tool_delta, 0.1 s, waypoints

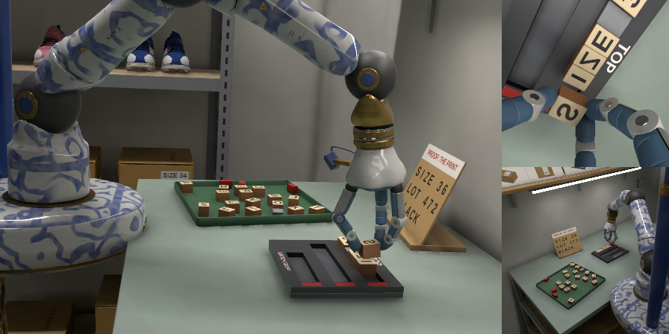R 212 297 903, 14 99 3, 98 -15 15, 19, tips 0 -36 145, 7 4 147, -7 4 146. Base. Camera 372, 1 21 98, 100 -5 0

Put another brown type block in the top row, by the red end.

R486499509499499501485t500507499i498495498m503495498 B501500500
